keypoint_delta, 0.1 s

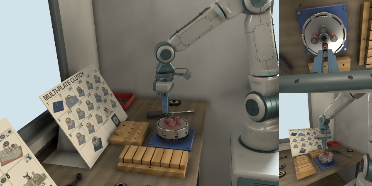R 77 451 1005, 0 100 0, -30 0 -95, 9. Base. Camera 1402, -2 35 94, 100 6 0

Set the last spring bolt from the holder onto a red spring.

R500503500497500491503500508 B500500500
